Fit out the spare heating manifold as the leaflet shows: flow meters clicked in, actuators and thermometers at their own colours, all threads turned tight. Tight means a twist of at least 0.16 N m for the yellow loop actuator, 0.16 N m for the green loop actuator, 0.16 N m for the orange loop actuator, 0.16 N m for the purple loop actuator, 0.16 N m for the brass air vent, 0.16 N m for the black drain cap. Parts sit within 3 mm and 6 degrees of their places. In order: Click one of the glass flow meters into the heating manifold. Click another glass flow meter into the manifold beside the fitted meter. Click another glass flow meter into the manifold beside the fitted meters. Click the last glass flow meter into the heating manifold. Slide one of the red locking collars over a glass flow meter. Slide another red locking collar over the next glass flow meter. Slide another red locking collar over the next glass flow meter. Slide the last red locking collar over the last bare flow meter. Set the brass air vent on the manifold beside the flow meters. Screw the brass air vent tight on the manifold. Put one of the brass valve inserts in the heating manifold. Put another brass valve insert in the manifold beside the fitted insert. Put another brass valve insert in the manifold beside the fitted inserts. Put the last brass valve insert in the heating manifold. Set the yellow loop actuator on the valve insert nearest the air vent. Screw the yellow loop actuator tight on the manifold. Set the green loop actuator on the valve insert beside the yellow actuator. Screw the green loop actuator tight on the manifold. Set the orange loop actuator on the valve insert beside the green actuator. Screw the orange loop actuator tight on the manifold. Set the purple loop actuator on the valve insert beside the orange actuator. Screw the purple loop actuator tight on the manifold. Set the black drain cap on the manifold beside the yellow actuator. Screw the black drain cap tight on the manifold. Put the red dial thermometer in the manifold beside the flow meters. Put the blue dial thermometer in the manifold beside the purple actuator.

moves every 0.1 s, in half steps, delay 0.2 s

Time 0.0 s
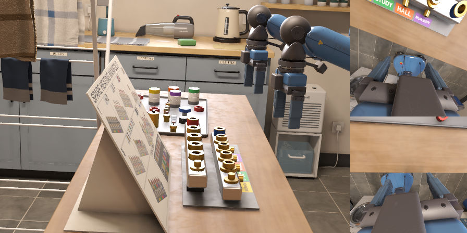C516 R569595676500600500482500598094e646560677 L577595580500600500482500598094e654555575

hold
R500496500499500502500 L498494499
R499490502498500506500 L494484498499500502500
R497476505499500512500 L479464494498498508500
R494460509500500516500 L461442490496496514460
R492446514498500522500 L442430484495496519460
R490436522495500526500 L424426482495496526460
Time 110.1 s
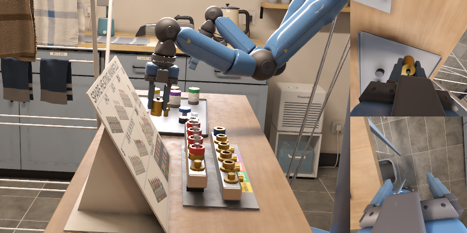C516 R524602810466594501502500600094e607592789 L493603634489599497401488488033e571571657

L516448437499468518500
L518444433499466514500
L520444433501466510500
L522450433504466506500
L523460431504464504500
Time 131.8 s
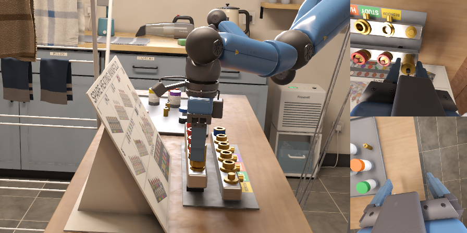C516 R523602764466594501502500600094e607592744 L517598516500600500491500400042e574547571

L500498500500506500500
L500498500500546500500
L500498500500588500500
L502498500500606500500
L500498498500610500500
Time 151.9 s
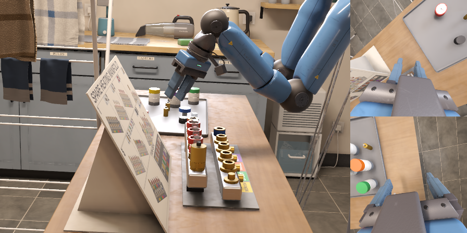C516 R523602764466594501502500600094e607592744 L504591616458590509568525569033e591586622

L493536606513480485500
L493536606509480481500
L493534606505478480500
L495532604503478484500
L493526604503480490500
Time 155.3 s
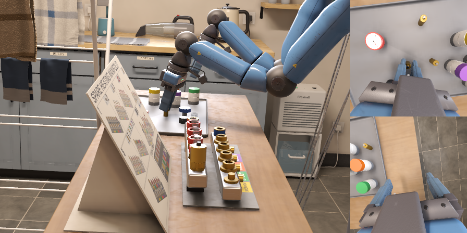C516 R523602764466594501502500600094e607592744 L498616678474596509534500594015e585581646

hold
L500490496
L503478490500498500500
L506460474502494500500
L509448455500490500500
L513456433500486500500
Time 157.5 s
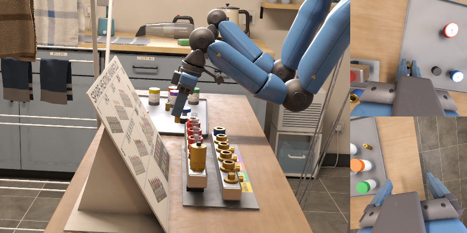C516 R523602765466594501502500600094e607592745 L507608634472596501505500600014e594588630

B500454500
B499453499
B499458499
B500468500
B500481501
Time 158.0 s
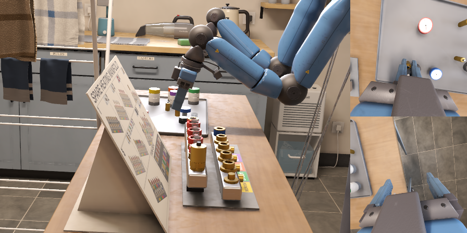C516 R524602786466594500502500600094e607592765 L507608656472596501505501600014e594588651

hold
hold
L500500494502500500500
hold
hold
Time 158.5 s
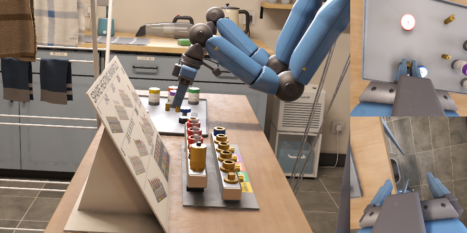C516 R524602795466594500502500600094e607592775 L507608665472596501505500600014e595588660

L502496500
L503496488500498500500
L506490464500492502500
L510482443500488504500
L515474421499484508500
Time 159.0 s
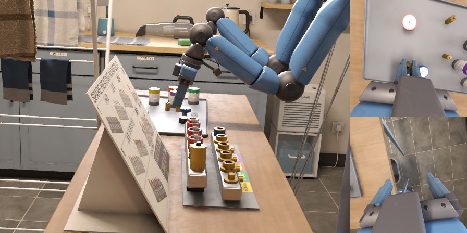C516 R524602795466594500502500600094e607592775 L508608664472596501504500600014e595588660

L518466405499482512500
L519458399499480512500
L517456399497480510500
L517458397497480508500
L519460395498480506500
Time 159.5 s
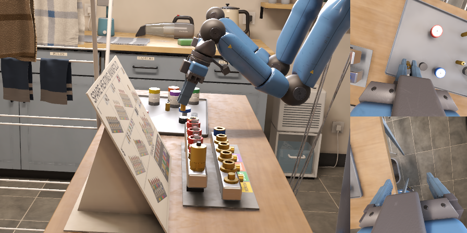C516 R524602795466594501502500600094e607592775 L512600641464593497489499599014e598589653

L521464393498478504500
L521470393498478502500
L521480393498478500500
L523488391498478498500
L524496389498478498500
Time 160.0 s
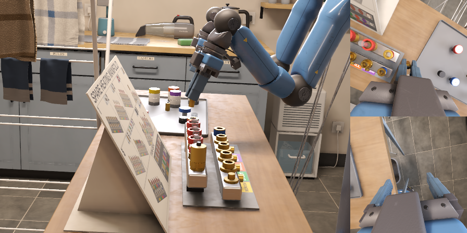C516 R524602795466594501502500600094e607592775 L517590612461591488469500595014e596587643

L524498389500478498500
L523500391502478496500
L525500393502478496500
L525502393502478494500
L525506393505478492500
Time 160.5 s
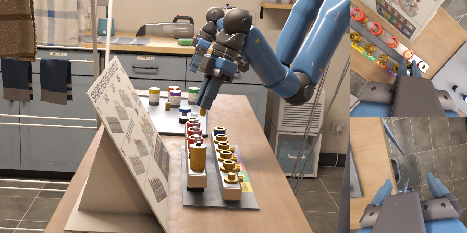C516 R524602795466594501502500600094e607592775 L523589582467592481450500587014e594583630

L525516393507478492500
L523524395506478494500
L523528397504480494500
L523528403502480496500
L518526419500484498500
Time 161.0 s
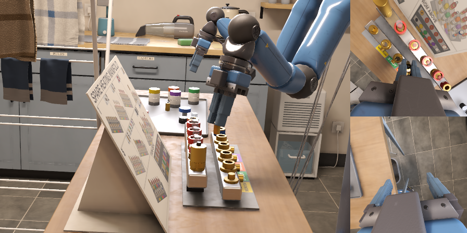C516 R524602795466594501502500600094e607592775 L530592552477595480433499575014e592574615

L514522439500488498500
L508514464500492500500
L503506484
L500502496
L500500500
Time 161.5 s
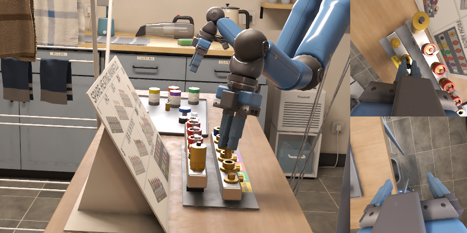C516 R524602795466594501502500600094e607592775 L535599532482596480424499565014e591566605

hold
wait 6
L502500498
L504502494500498500500
hold
hold
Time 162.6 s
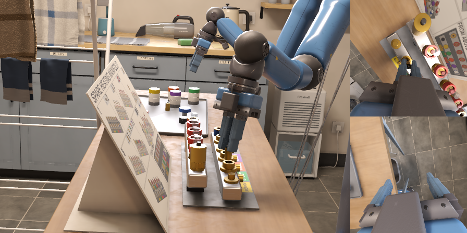C516 R524602795466594501502500600094e607592775 L535599532482596479424500565014e592566605

hold
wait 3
L500500500
L500504500
L500506500
L500508500
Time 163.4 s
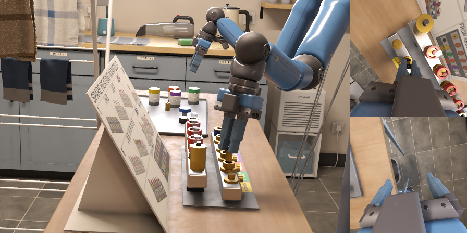C516 R524602795466594501502500600094e607592775 L535600531482596479423500564014e592566605

L500508500
L500508500
L500504500
hold
hold
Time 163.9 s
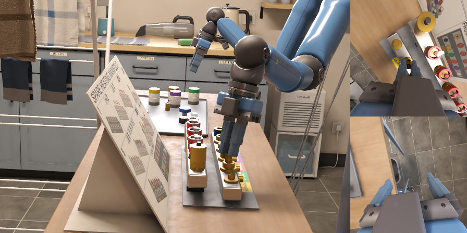C516 R524602795466594501502500600094e607592775 L535602531482596479423500564014e592566605

hold
L500504500
L500510500
L500512500
L500512500
L500508500
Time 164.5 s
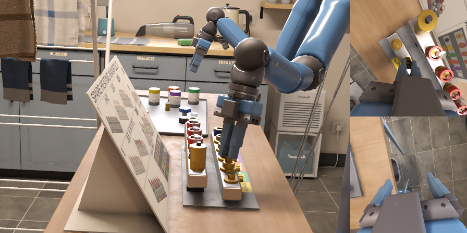C516 R524602795466594501502500600094e607592775 L535603531482596479423500564014e592567605

L500504502
hold
L500500500
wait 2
L500500500498500500512
hold
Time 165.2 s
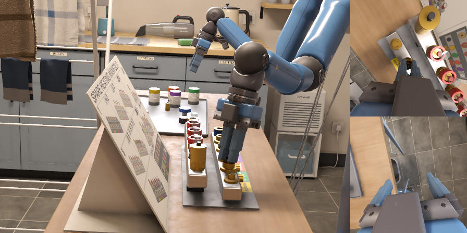C516 R524602795466594501502500600094e607592775 L535605531482596479423500564014e592567605

hold
hold
hold
hold
hold
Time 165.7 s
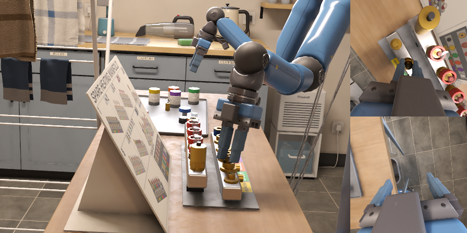C516 R524602795466594501502500600094e607592775 L535605531482596478423500564026e592568606

hold
L500492500
L500484502
L497470514500502500500
L494458528500502500507
L489450549500504500500
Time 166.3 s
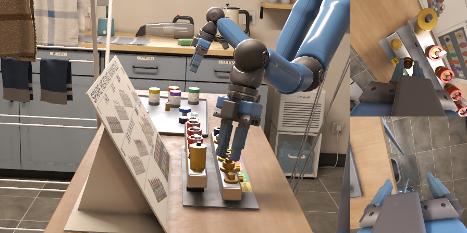C516 R524602795466594501502500600094e607592775 L535603532482596478423500564026e592567606

L483450569500506500500
L480454585498506502500
L478460593496506504500
L477476599494508506500
L475488601493508508500
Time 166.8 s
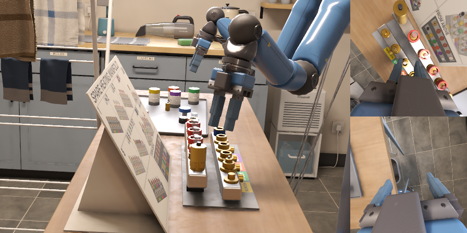C516 R524602795466594501502500600094e607592775 L531590549480595477426500568033e591571612

L475496603495508508500
L475500605497508508500
L475502605497508508500
L475500603498508506500
L477500603500508504500
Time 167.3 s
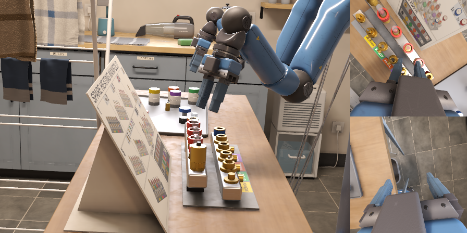C516 R524602795466594501502500600094e607592775 L524587577471592474432499573033e592581628

L477500605502508504500
L477502603502508504500
L477504603502508502500
L477506605504510502500
L477508605504510502500
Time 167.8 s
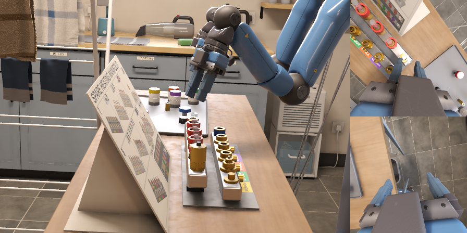C516 R524602795466594501502500600094e607592775 L518588605465591476437497578033e594586641

L477512603504508500500
L477516603504508498500
L477518603504508498500
L479522603504508498500
L479524603502508496500
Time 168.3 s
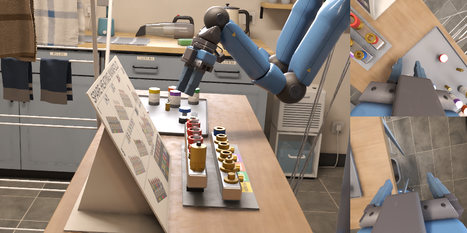C516 R524602795466594501502500600094e607592775 L511591634464591481444494583033e594587652

L479524603502508494500
L479522603502508494500
L481522603503508492500
L481520601503508490500
L481518601501510490500
